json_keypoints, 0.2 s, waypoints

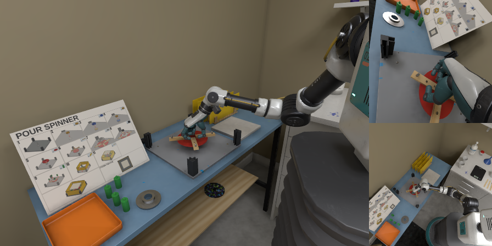R 468 -418 79, -3 0 -100, 92 39 -3, 17, tips 17 24 106, 17 70 108, 7 44 74, -10 40 65, -21 39 59. Base. Camera 253 397 573, 27 -86 -44, -96 -28 -5
{"arm": {"points": [472.0, -417.9, 198.7, 450.9, -425.3, 79.3, 485.3, -410.8, 78.2], "thumb": [16.8, 24.4, 106.3], "index": [17.2, 69.9, 107.9], "middle": [6.5, 43.7, 73.6], "ring": [-9.7, 39.9, 64.8], "little": [-21.2, 38.8, 58.7]}, "base": [0.0, 0.0, 0.000]}

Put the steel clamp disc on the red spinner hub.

{"arm": {"points": [472.1, -417.3, 212.0, 450.9, -424.5, 92.6, 485.4, -410.0, 91.5], "thumb": [16.8, 24.1, 106.5], "index": [16.7, 70.6, 107.3], "middle": [6.5, 43.7, 73.8], "ring": [-9.8, 40.0, 65.0], "little": [-21.2, 38.8, 59.5]}, "base": [-0.1, 0.0, 0.000]}
